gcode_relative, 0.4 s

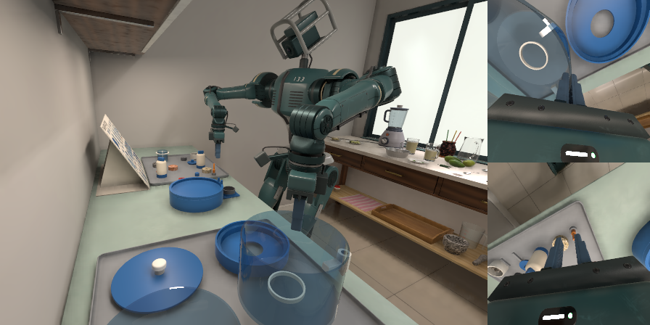R 327 -224 105, 0 -1 -100, 41 91 -1, 23. L 558 473 154, 0 0 -100, -82 -57 0, 3. Base. Camera 920 743 407, -59 -75 -28, -79 60 6

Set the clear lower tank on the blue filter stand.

T2 G91 G1 X-14.4 Y-89.8 Z12.5 A-0.1 B-0.1 C1.1 S0.0
